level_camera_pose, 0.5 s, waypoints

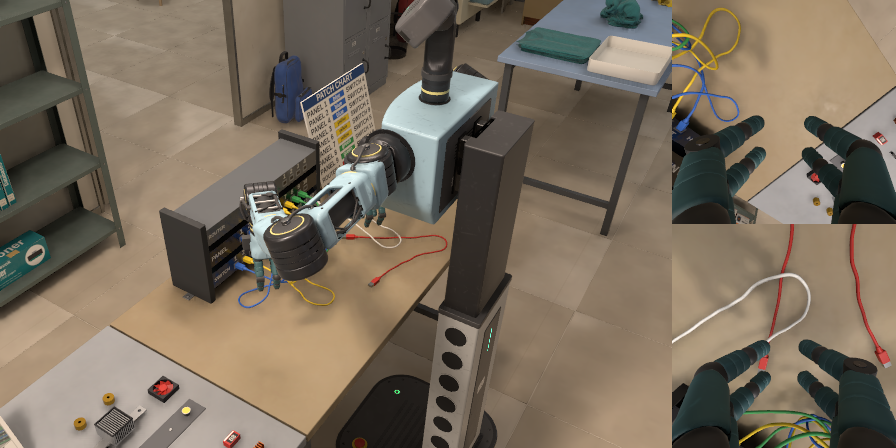R 101 1124 1576, 0 100 0, 26 0 -97, 27, tips 18 -21 131, 19 22 131, -19 22 131, -19 -22 131. L -158 1013 1182, 0 100 0, 20 0 -98, 38, tips 18 27 131, 19 -27 131, -19 -27 131, -19 27 131. Base. Camera 1219, 0 59 81, 100 0 0
R525781644500600500526500403027t500500500i500500500m500500500r500500500 L460753545500600500520500402038t500500500i500500500m500500500r500500500 B500500500

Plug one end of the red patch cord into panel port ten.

R508790650500600500495500400012t500503500i500496500m500497500r500503500 L488770575500600500550500413038r500500499
